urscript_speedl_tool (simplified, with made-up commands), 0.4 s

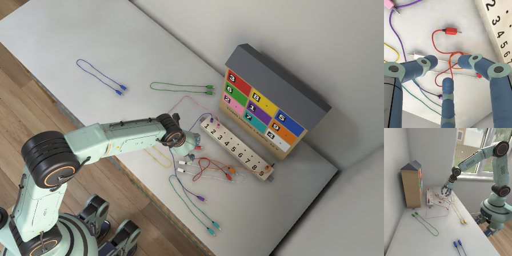R 7 1182 402, 29 95 8, 91 -24 -34, 33, tips 0 -25 147, 21 12 147, -21 12 147. Base. Camera 1284, 1 92 38, 100 -1 0

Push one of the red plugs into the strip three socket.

speedl(in_tool([0.020, -0.035, -0.018, -0.14, -0.09, -1.06]), a=5)
rq_move(219)
set_thumb([0.000, 0.001, 0.000])
set_index([-0.001, 0.001, 0.000])
set_middle([0.000, 0.001, 0.000])
set_base([0.000, 0.000, 0.000])
